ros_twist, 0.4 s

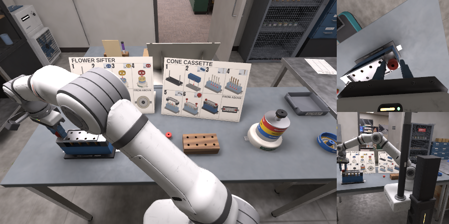R 417 561 142, 0 0 -100, 43 91 0, 39. Base. Camera 3 145 684, 68 -4 -73, -6 -100 0

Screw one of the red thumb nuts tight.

twist: {linear: {x: 0.001, y: 0.002, z: 0.002}, angular: {x: 0.00, y: 0.00, z: 1.95}}
gripper: {position: 0.039}
cmd_vel: {linear: {x: 0.000, y: 0.000}, angular: {z: 0.000}}
